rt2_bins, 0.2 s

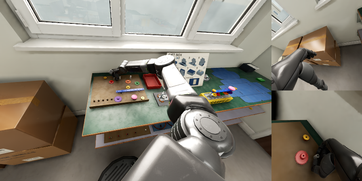R 671 -421 8, 9 5 -99, 99 -10 9, 9, tips 18 30 107, 18 64 108, 6 43 74, -10 40 66, -22 39 59. L 452 242 247, 0 0 -100, -100 0 0, 96, tips 15 12 123, 21 -106 124, 4 -106 125, -13 -107 122, -28 -104 102. Base. Head -46 41. Camera 123 -61 560, 42 -54 -73, -71 -70 10

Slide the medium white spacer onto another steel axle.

0 128 128 128 128 128 128 239 127 131 128 128 126 128 128 128 128 128 128 128 128 128 128 128 128 128 128 128 128 0 128 128 128 128 128 128 128 128 128 128 128 128 128 128 128 128 128 128 128 128
